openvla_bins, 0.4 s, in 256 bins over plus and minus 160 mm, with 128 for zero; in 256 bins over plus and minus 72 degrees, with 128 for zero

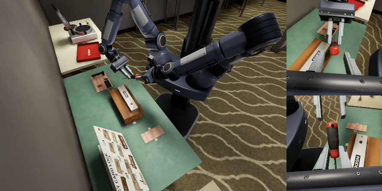R -79 -121 874, 67 74 6, -61 61 -51, 21. L -16 -112 809, -65 -2 76, 61 -61 51, 43. Base. Camera 783, -1 -65 -76

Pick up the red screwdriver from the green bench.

128 128 128 128 128 128 0 123 128 134 128 128 128 101 128 128 128
